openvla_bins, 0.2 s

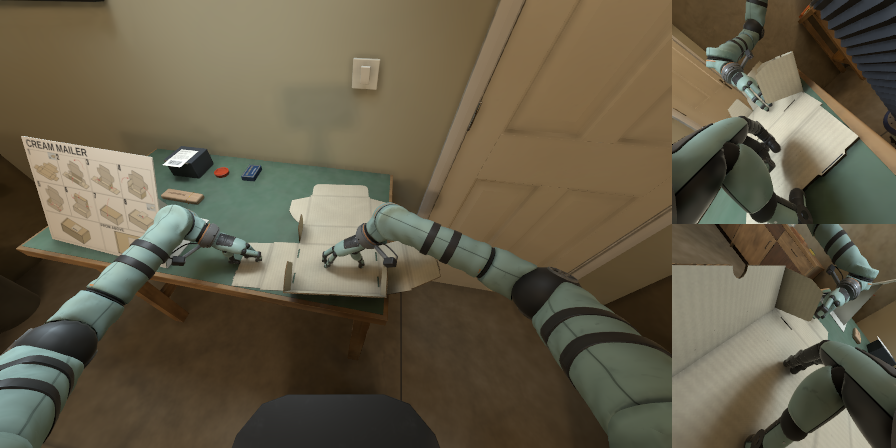R 21 114 625, -3 66 75, -100 -5 0, 81, tips 13 -8 102, 18 88 105, 3 89 106. L -246 111 639, 23 66 71, -97 13 20, 31, tips 13 -9 91, 13 -68 92, 5 -37 62. Base. Head 0 40. Camera 554, 0 -67 -74

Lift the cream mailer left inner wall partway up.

128 128 128 128 128 128 255 128 128 128 128 128 128 129 129 127 128 126 126 128 128 128 94 128 128 128 128 128 128 128 128 128 128 128 128 128 128
